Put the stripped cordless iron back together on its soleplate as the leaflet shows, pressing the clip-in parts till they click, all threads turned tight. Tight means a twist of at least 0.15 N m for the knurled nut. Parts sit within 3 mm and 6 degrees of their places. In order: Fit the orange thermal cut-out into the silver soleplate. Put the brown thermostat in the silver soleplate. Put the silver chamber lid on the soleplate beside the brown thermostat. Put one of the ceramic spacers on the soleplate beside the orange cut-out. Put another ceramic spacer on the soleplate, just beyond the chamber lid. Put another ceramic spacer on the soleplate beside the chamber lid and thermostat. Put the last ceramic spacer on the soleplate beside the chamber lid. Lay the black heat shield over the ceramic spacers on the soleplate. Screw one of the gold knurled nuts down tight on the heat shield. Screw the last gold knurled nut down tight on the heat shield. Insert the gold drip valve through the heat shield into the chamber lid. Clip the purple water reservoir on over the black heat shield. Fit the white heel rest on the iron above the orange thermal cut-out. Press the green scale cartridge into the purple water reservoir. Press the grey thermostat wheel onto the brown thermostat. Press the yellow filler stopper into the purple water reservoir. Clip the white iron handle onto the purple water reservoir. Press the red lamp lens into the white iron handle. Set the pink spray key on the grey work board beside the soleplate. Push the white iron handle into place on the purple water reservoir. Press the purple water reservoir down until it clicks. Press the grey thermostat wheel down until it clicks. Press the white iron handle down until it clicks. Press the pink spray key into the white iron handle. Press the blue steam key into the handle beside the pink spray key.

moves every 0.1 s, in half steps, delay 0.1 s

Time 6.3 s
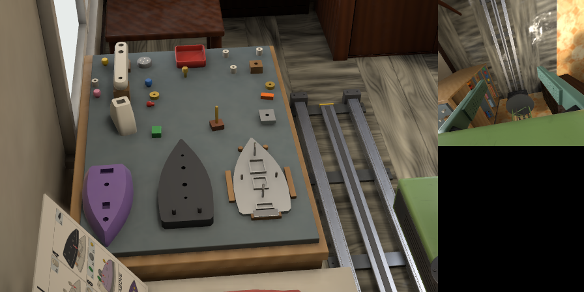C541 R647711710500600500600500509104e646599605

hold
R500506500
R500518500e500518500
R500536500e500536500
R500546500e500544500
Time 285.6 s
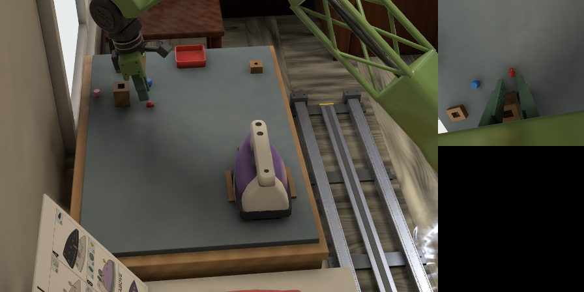C541 R458758588517598501504500400023e523630530

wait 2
R499506498500510500500
R497512497500516500500
R497522499500514500500
R499530498500510500500
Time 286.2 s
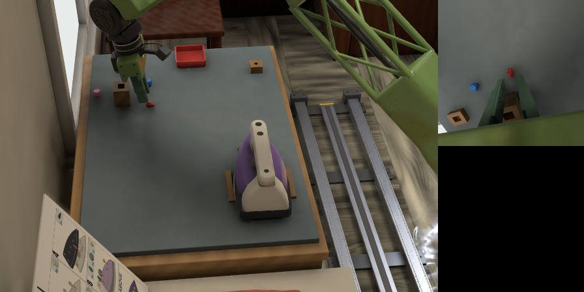C541 R457761588517598499495500400023e522632531

R499530498
R500522500
R500510500
hold
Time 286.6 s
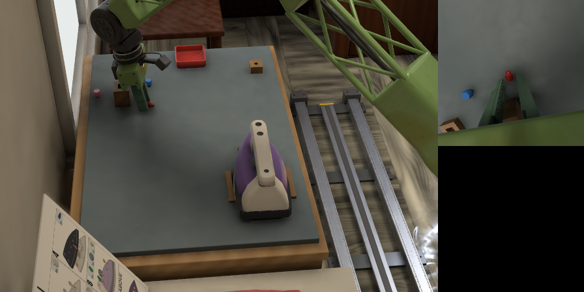C541 R457766587518598499493500400023e520634532

hold
R500500500500500500484
hold
hold
hold
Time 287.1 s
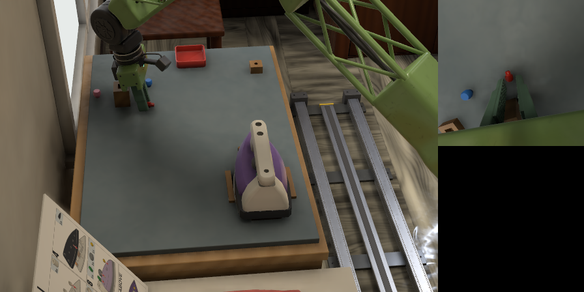C541 R457766587518598499493500400013e520634532

hold
hold
hold
hold
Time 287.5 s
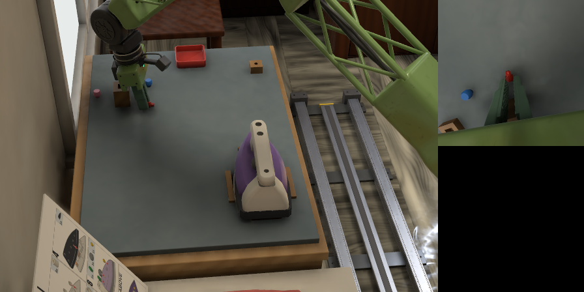C541 R457766587518598499493500400012e520634532

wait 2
R502470499499500503500
R503440497497498503500
R507414486491494508500
R510410476485490515500
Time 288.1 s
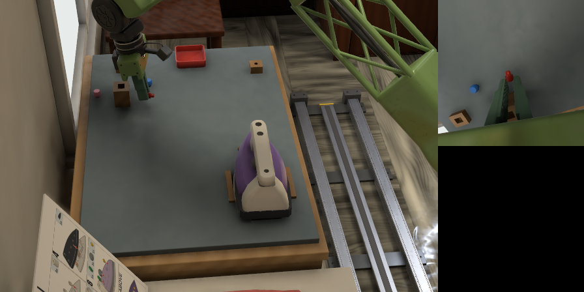C541 R458755586514599496496497400012e525627530

R516412467481486521500
R521426458477484523500
R525442452478484525500
R530448448479484526500
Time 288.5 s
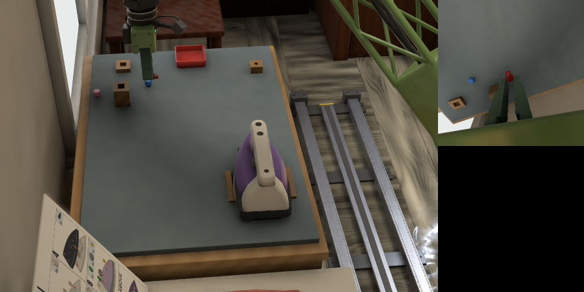C541 R463738577498598482509482402012e538612527

R534454442479484526500
R537464439479484526500
R543468436479484528500
R542474434480484530500
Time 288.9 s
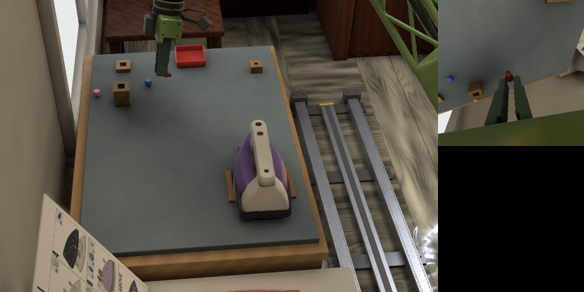C541 R471729564481592467526472408012e551600523

R543478432482484529500
R543482432482486529500
R545486433482486529500
R545490433483486531500
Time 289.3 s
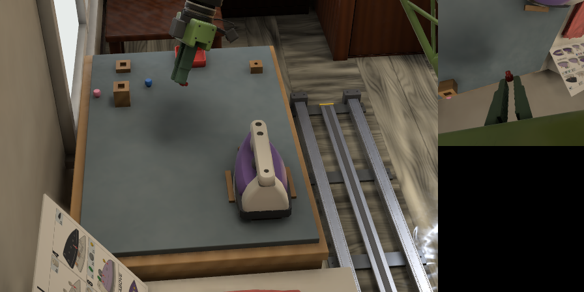C541 R480724549465581453543469415012e561593520

R545492433485486530500
R545494433485488532500
R545494433485490532500
R548492434485490532500
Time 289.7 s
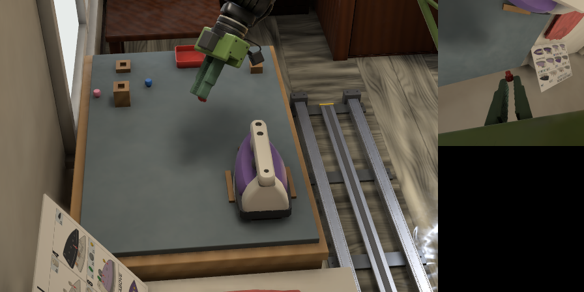C541 R490722534452565441557473423012e568589520

R546494435486488534500
R546496435486490534500
R546496435488492533500
R548496434488492533500
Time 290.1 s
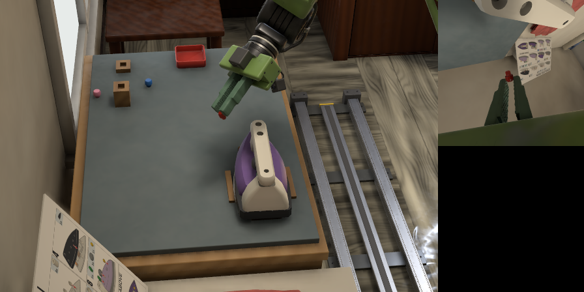C541 R500721519441545433568483429012e571589522

R549498436489492535500
R551500435489494535500
R556506428489496531500
R558514427491496525500
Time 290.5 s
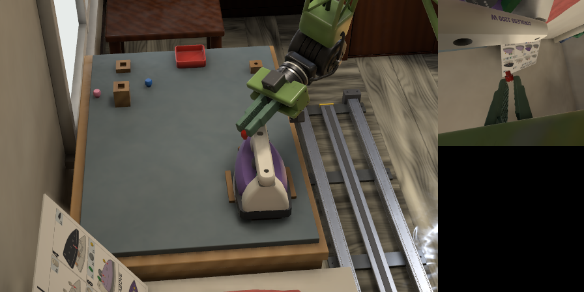C541 R512721504435524428573496432012e570593529

R544522444495496515500
R527526467498498505500
R515524483498498501500
R505518496
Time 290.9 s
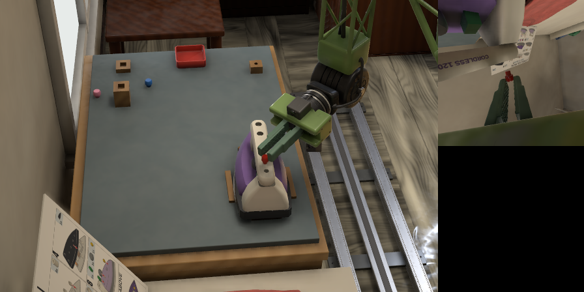C541 R519726496434517427574500433012e566600535

hold
hold
hold
hold
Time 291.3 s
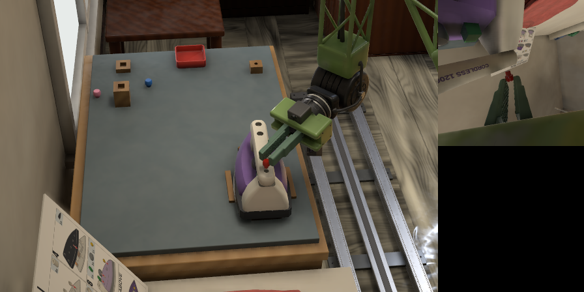C541 R519727496434517427575500433012e565601536

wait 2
R500508500
R500516500
R500518500
R502516499
